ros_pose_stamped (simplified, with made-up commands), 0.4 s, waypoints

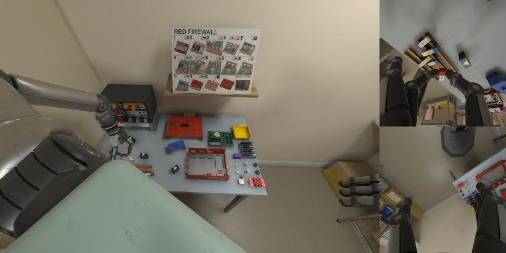R 383 -270 1329, 0 0 -100, 0 100 0, 126, tips 0 -75 145, 23 74 147, 0 74 147, -23 74 147. L 240 546 978, -11 -25 -96, 98 -18 -7, 11, tips 0 14 145, 23 -84 143, 0 -14 146, -23 -90 139. Base. Camera 117 45 1656, 53 36 -76, 56 -83 0
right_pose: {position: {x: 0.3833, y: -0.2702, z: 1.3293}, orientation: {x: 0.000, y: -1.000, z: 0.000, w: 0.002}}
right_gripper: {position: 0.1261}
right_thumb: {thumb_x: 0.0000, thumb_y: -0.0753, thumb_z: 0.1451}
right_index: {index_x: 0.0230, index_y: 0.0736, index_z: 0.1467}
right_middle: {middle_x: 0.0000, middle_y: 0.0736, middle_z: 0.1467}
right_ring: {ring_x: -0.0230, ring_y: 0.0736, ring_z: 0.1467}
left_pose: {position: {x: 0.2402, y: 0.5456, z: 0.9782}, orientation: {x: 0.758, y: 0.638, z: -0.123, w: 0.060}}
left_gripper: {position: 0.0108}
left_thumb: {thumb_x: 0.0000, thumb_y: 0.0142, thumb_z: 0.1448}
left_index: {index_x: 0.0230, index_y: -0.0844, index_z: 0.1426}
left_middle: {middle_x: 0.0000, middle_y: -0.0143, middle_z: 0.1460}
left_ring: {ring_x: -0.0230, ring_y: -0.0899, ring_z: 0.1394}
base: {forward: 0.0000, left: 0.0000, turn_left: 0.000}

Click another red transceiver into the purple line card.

right_pose: {position: {x: 0.3835, y: -0.2703, z: 1.3292}, orientation: {x: 0.000, y: -1.000, z: 0.000, w: 0.002}}
left_pose: {position: {x: 0.2554, y: 0.5877, z: 0.9994}, orientation: {x: 0.549, y: 0.831, z: -0.058, w: 0.069}}
left_gripper: {position: 0.0000}
left_thumb: {thumb_x: 0.0000, thumb_y: 0.0084, thumb_z: 0.1429}
left_index: {index_x: 0.0230, index_y: -0.0843, index_z: 0.1427}
left_middle: {middle_x: 0.0000, middle_y: -0.0055, middle_z: 0.1429}
left_ring: {ring_x: -0.0230, ring_y: -0.0899, ring_z: 0.1395}
base: {forward: 0.0001, left: 0.0001, turn_left: 0.000}
